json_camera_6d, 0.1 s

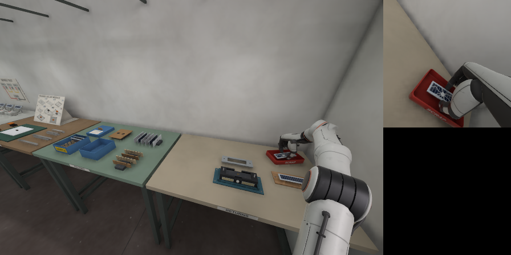R 616 175 841, 13 86 49, -7 -48 87, 20, tips 21 38 176, 21 96 178, 9 64 89, -14 60 80, -31 59 72. Base. Camera 576, 0 -89 -45
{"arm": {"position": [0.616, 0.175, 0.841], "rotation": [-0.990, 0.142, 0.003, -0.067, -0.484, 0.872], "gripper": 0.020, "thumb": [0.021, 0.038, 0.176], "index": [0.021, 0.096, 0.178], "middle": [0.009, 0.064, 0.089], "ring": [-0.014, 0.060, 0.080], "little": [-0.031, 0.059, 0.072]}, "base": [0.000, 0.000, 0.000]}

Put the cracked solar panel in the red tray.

{"arm": {"position": [0.615, 0.186, 0.846], "rotation": [-0.990, 0.141, 0.002, -0.067, -0.476, 0.877], "gripper": 0.005, "thumb": [0.023, 0.047, 0.175], "index": [0.023, 0.087, 0.176], "middle": [0.009, 0.063, 0.089], "ring": [-0.015, 0.060, 0.080], "little": [-0.030, 0.059, 0.072]}, "base": [0.000, 0.000, 0.000]}
